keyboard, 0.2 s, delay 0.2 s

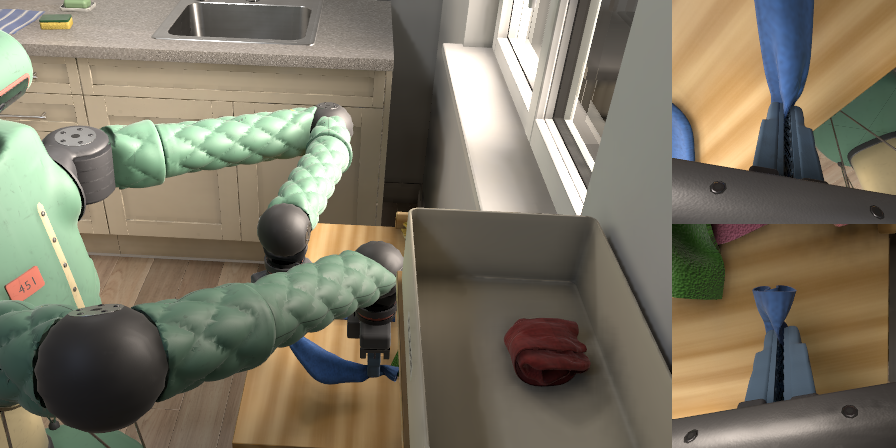R 86 857 833, 3 100 -1, -5 0 -100, 3. L -68 857 935, 0 100 0, -87 0 -49, 3. Camera 933, 1 56 83, 100 -3 0

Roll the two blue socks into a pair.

R> d1 r10 w31 x3 L> d2 r10 w31 x3
